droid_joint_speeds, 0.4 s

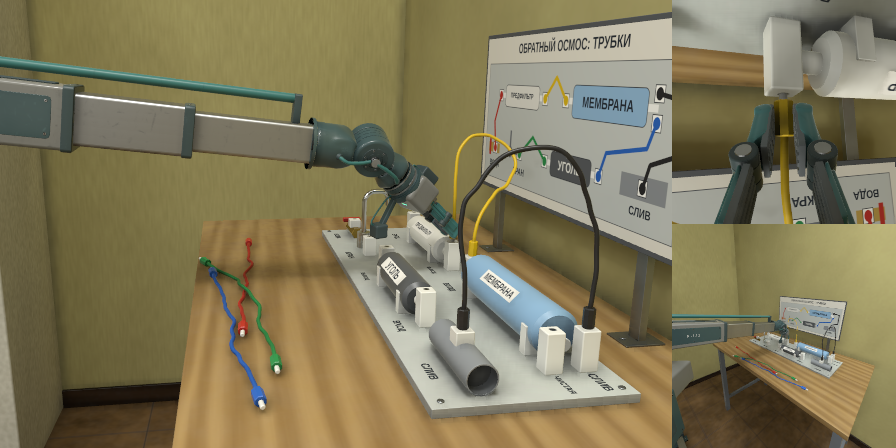R joints 44 83 149 166 21 -37 -28, 753 -615 934, 67 -34 -66, 46 89 0, 13. Torso joints 688. Base. Camera -339 -1092 1209, 81 54 -22, 55 -83 1

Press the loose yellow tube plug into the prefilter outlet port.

[0.00, -0.02, 0.001, 0.001, 0.01, 0.02, -0.01, 1.00, 0.000, 0.000, 0.000, 0.000]
